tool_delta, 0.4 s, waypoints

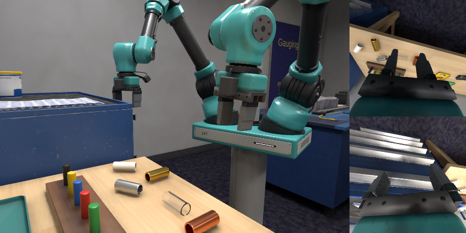R -188 107 945, 0 100 0, 82 0 -58, 94. L 129 97 510, -10 99 2, 61 8 -79, 44. Camera 257, 0 17 99, 100 -1 0

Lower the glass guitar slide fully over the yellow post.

R500500500 L460501524514489549500
